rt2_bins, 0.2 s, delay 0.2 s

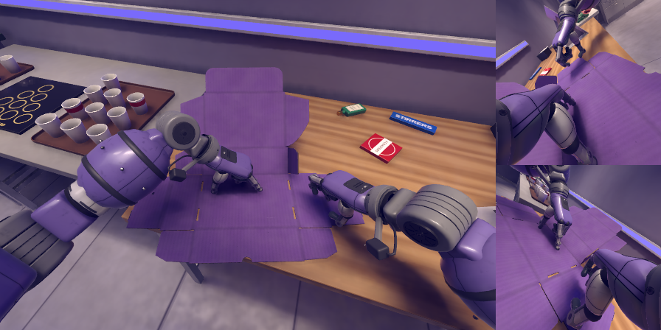R 436 -172 36, 19 10 -98, 85 49 21, 29, tips 16 16 107, 16 78 108, 6 43 74, -10 40 66. L 493 29 14, 3 0 -100, -6 100 0, 71, tips 15 12 123, 15 -106 124, 6 -44 74, -10 -40 66. Base. Head 0 49. Camera 180 1 474, 65 0 -76, 0 -100 0

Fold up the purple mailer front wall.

0 128 128 128 128 128 128 177 128 128 128 128 128 128 128 128 128 128 128 128 138 127 127 128 128 127 76 128 127 128 128 128 128 128 128 128 128 128 128 118 128 128 128 128
